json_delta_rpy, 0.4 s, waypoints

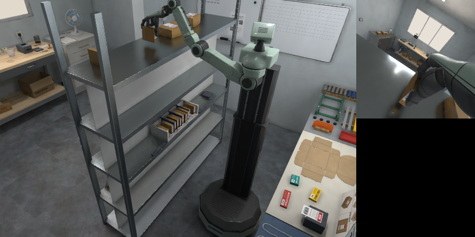R 112 -775 866, 15 -19 -97, 9 -98 20, 70, tips 16 7 152, 27 50 77, 3 141 148, -13 45 71. Base. Camera 1554 440 1440, -67 -45 -58, -56 83 1

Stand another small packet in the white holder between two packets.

{"arm": {"position": {"x": -2.9, "y": 152.3, "z": 7.6}, "rotation": {"roll": -18.2, "pitch": -8.8, "yaw": 13.8}, "grip": 0.47, "thumb": {"thumb_x": -0.4, "thumb_y": 10.7, "thumb_z": 1.2}, "index": {"index_x": -0.4, "index_y": -0.8, "index_z": 0.6}, "middle": {"middle_x": 1.7, "middle_y": -12.2, "middle_z": 3.1}, "ring": {"ring_x": 0.0, "ring_y": 0.4, "ring_z": 0.6}}}
